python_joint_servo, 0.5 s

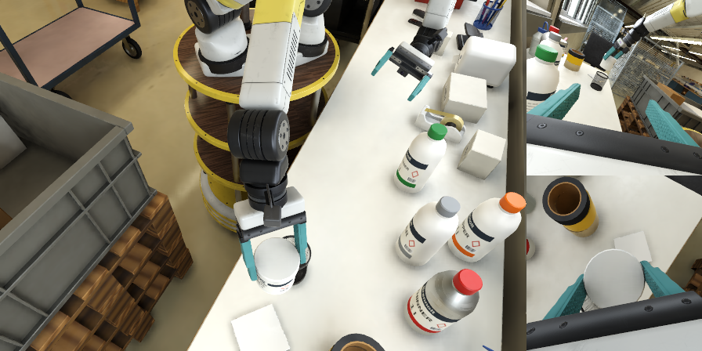R joints -22 54 -50 78 49 44 141, 794 -225 190, 37 1 -93, 2 -100 0, 86. L joints 55 39 -5 129 64 86 20, 422 260 222, 55 -83 -7, -79 -55 27, 110. Camera 1025 -338 773, -58 21 -78, 33 94 1
right.servo_j([-0.388, 0.947, -0.876, 1.363, 0.859, 0.772, 2.463])
right.gripper.move(0.086)
left.servo_j([0.967, 0.677, -0.088, 2.256, 1.118, 1.508, 0.344])
left.gripper.move(0.110)

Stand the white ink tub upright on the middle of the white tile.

right.servo_j([-0.161, 1.174, -0.809, 1.008, 0.892, 0.822, 2.490])
right.gripper.move(0.081)
left.servo_j([0.968, 0.677, -0.088, 2.256, 1.117, 1.509, 0.344])
